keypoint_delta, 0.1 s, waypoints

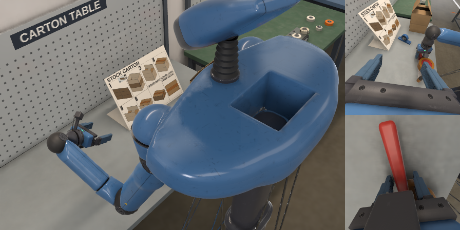R -59 1331 1150, 0 100 0, 86 0 -51, 50. L -321 1038 1027, 46 50 73, 82 8 -57, 94. Base. Camera 1348, -2 68 73, 100 2 0

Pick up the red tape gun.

R500500500535499479466499520 L500500499 B500500500
